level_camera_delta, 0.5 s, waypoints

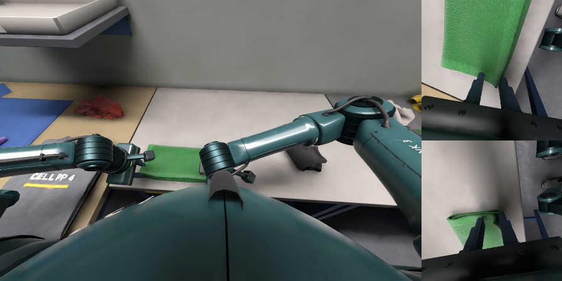R 17 467 221, 2 95 30, -8 30 -95, 28. L -241 467 237, 2 96 30, -6 30 -95, 28. Base. Head 4 52. Camera 1305, 0 79 62, 100 0 0

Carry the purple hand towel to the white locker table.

R500492474484500501504 L498491475484500501504 E499500
